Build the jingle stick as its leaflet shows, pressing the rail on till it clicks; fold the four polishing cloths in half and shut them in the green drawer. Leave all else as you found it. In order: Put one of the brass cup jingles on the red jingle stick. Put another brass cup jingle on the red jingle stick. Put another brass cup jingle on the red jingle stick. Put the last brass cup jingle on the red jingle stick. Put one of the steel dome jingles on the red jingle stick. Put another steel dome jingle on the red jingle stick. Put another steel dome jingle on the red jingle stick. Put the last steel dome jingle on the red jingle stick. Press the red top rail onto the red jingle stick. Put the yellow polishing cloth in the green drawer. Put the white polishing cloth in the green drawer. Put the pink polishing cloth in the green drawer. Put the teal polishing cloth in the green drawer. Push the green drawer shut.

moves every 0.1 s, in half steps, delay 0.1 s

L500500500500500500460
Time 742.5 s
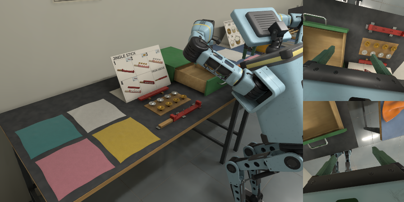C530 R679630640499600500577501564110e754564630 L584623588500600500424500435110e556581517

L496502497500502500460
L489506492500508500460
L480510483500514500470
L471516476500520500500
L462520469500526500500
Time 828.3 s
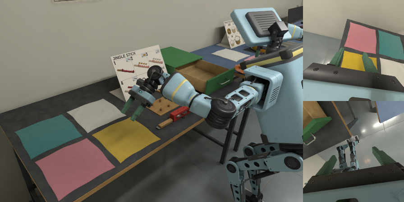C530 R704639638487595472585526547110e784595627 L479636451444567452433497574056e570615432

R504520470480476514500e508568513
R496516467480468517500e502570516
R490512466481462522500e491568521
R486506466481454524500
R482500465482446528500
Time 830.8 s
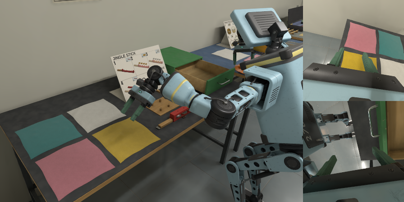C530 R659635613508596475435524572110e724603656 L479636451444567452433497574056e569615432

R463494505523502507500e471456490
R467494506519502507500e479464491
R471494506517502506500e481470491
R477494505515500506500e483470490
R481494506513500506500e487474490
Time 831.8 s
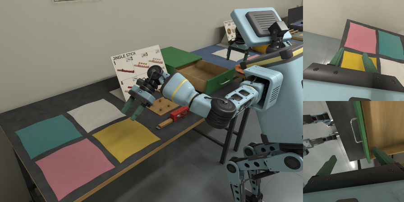C530 R648632616500600500435500576110e715590652 L479636451444567452433497574056e570615432

hold
R500500500500500500460 L500500500500500500504
R500502498500500500460 L499502504502500498500
R500504498500500500460 L497504510507500493500
R500506498500500500467 L496506518512500487500
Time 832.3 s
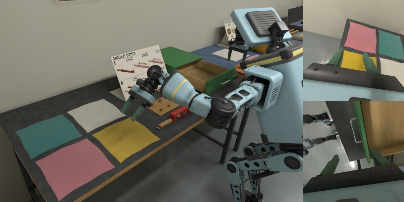C530 R648633615500600500435500576079e715590652 L478636452445569453433497574060e569615433

R500508498 L497510522514500484500
R503512496 L497512526517500480500
R503512494 L496512530519500478500
R501512494 L496512534521502477500
R501512494 L496512534521502477500
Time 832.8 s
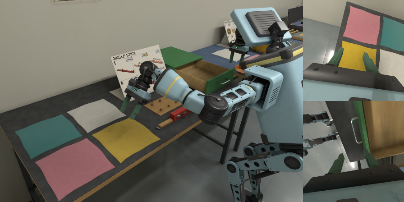C530 R648635615500600500435500576060e715591652 L477639459458584464432497573060e564615438

R503514494 L496512532521500477500
R503514496 L496512532519500476500
R501512496 L496512532519500476500
R501512496 L496510532521500477500
R503514494 L496510532521500477500
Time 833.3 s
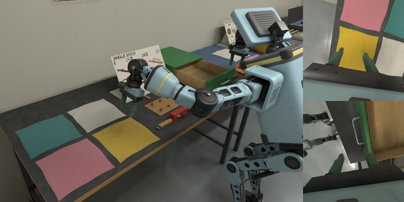C530 R649639613500600500435500576060e715593653 L476642469481597485432498573060e555614451

R503512494500502502500 L496510532519500478500
R501510496 L496508528517500480500
R500508498500500500500 L499506522512500483500
R500506498 L500504516509500489500
R500504498 L499502510507500495500
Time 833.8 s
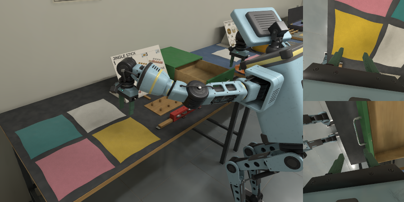C530 R649642612500600500436500577060e715594653 L476644475498600498432500573060e550613462

R500502498 L499500504
hold
hold
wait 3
L502500502 B500501500
hold
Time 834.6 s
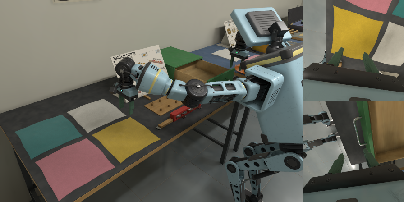C530 R649642612500600500436500577060e714594653 L476644476499600500432499573060e549612464

L502500500500500498500 B500502500
L504500503 B500502500
L503500504 B500503500
L506500503 B501503500
L506500503 B501503500
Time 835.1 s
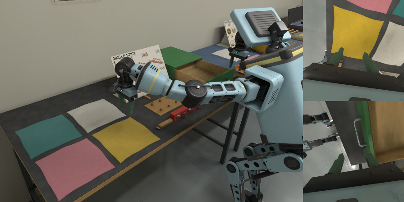C530 R648642611500600500436500577060e713594652 L476644476500600500432500573060e548612462

L505502505 B500504500
L507500507 B500504500
L507500505 B501504501
L507500505 B501505501
L507500507 B500506500
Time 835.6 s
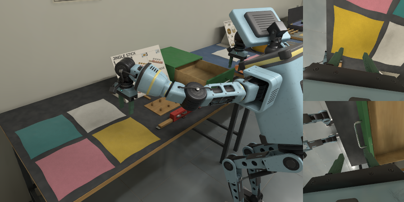C530 R646642610500600500435500576060e712594652 L476644476500600500432500573060e547613459

L509500507 B500506500
L511500506 B501506500
L511500508 B501506500
L511500511 B501507500
L513500510 B501507501
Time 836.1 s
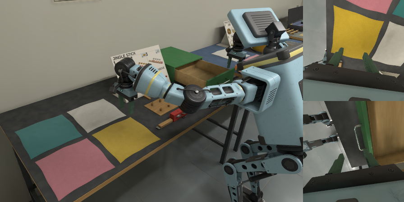C530 R643642608500600500436500576060e709594650 L476644476500600500432500573060e546614455

R500500498 L513500508 B501508501
L513500510 B501508500
L513500512 B501509500
L513500512 B501509500
R500500500 L515500512 B501509501
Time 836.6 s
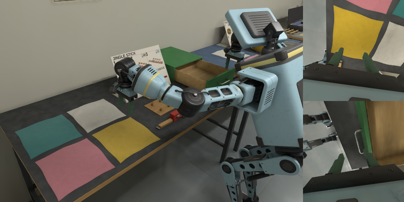C530 R639642605500600500435500576060e704594647 L475644476500600500432500573060e543615448

L517500512 B501509501
L517500512500502500500 B501510500
L517500512 B501510500
L517500512 B501511500
L519500513 B501511501
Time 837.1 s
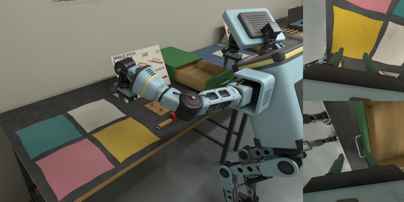C530 R634642602500600500435500576060e699594644 L475644476499600500432499573060e540615442

L518500515 B501511501
L518500515 B501511501
L520500515 B501512500
L520500515 B501512500
L520500515 B501513500
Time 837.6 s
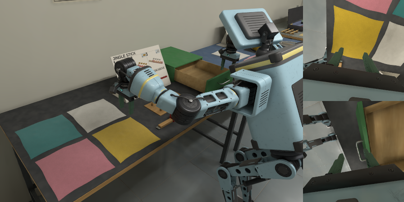C530 R629642598500600500435500576060e694594640 L476644476499600500432499573060e536615435

L520500517 B502513501
L520500517 B502513501
L522500517 B501513501
L522500517 B501513500
L524500517 B502514500
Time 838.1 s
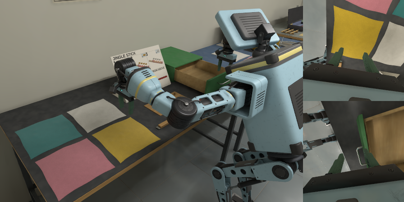C530 R623642595500600500435500576060e689594637 L476644476499600500432500573060e533615430

L522500519 B502514501
L522500519 B501515501
L524500517 B501515501
L526500516 B502515500
L526500518 B502515500
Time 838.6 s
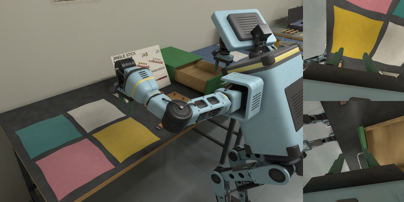C530 R616642589500600500435500576060e681594631 L476644476499600500431499573060e526615423

L523500521 B502515501
L525500521500502500500 B502515501
L526500520 B501516501
L526500520 B501516500
L526500520 B502516501
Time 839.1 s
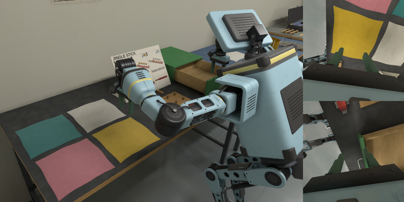C530 R609642584500600500435500576060e673594627 L476644476499600500432499573060e519615417

L526500520 B502516501
L527500522 B502516501
L528502520 B502516500
L528500520 B502517500
L527500522 B501517501
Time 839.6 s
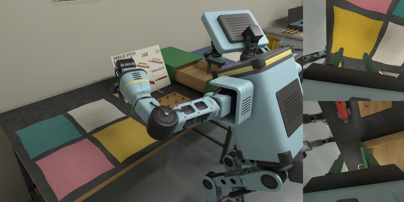C530 R601642579500600500434500575060e665594622 L476644476499600500432499573060e512615412

L527500522 B501517501
L528500520 B502517501
L527500522 B502517501
L527502524 B502517501
L529500522 B502517500
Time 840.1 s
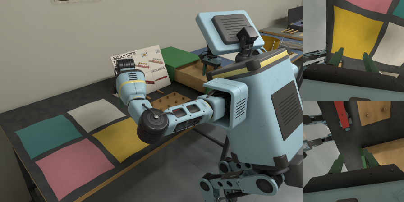C530 R593642574500600500434500575060e657594616 L476645476499600500431499573060e503616408

L530498520 B502518500
L527500522e492500511 B502518501
L527500522500502498500e492500513 B502518501
L527500522e492500513 B502517501
L529500522e492500511 B502517501
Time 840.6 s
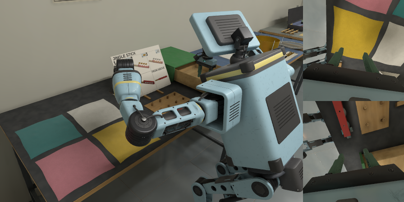C530 R585642568500600500434500575060e651594612 L475644476500600500432500573060e495616406

L529500522e492500511 B502517501
L529500522e490500515 B502518501
L527500522500500500500e490498517 B502518501
L527500522e490496515 B502517500
L529500522e492496517 B501517500
